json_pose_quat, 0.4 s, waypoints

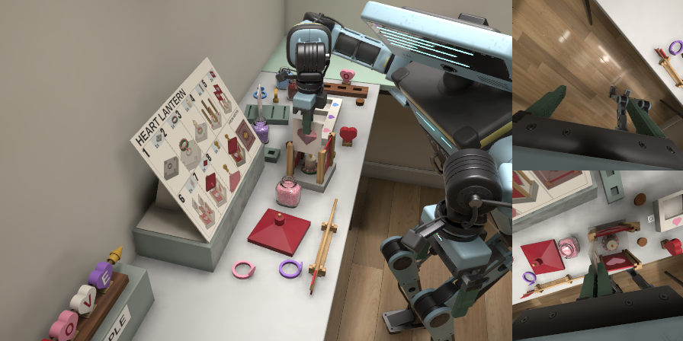R 450 -159 198, -1 0 -100, -60 -80 1, 3. L 418 436 268, 0 0 -100, 0 -100 0, 110. Base. Camera 803 856 889, -16 -77 -61, -97 22 -3
{"right": {"position": [0.450, -0.159, 0.198], "rotation": [0.002, 0.948, -0.319, -0.003], "gripper": 0.003}, "left": {"position": [0.418, 0.436, 0.268], "rotation": [0.000, -1.000, -0.001, 0.000], "gripper": 0.110}, "base": [0.000, 0.000, 0.000]}

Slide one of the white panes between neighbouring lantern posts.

{"right": {"position": [0.450, -0.159, 0.141], "gripper": 0.000}}
